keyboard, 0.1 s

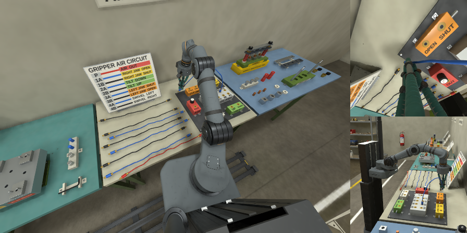R 48 622 717, -11 99 1, 96 10 26, 11. Base. Head -13 55. Camera 715, 0 82 57, 100 0 0

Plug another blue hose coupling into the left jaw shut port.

> d13 r9 w5 i1 l6 x11
